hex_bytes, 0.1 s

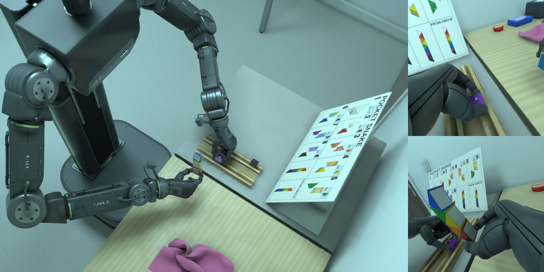R 40 1202 504, 50 45 74, 85 -10 -51, 10, tips 13 24 104, 13 54 105, 5 38 53, -9 36 47, -18 35 43. L 117 1257 581, -26 88 -40, -83 0 55, 9, tips 13 -25 104, 14 -55 105, 5 -36 56, -8 -33 51, -17 -33 46. Base. Camera 1292, 5 88 47, 100 -5 0

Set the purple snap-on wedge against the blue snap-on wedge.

7F489D8077907D37FEFFF80080080080080080080080080080080080080080080087F7F672C7FB7CE81DFFF800800800800800800800800800800800800800800800800800800
